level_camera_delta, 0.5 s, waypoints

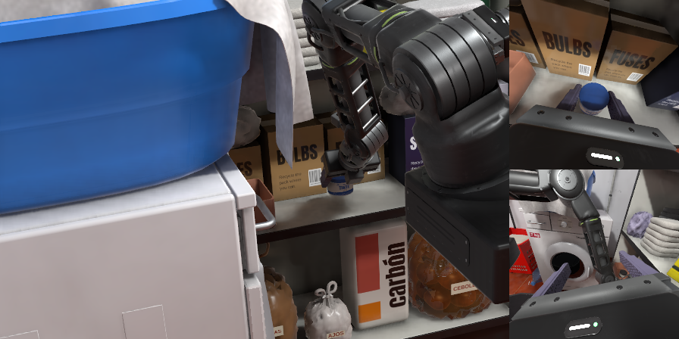R 288 408 1511, -94 27 -22, -30 -33 89, 110. L 126 725 1741, -16 63 76, 98 0 21, 57. Camera 790, -3 37 93, 100 8 0

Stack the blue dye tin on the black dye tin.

R500500500500500500500 L425452485499484501496
